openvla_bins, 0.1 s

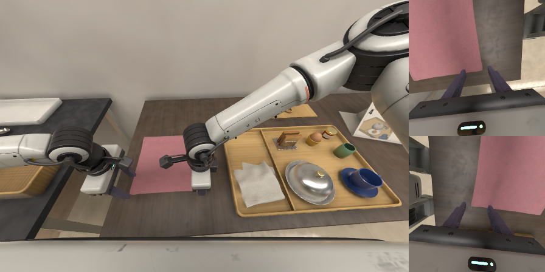R -10 166 492, 0 60 80, -4 -80 60, 66. L -268 174 484, 0 60 80, 5 80 -60, 67. Base. Head 0 52. Camera 1362, 0 -62 -78

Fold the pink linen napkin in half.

128 127 127 128 128 128 131 128 128 127 127 128 128 132 128 128 128 128 128
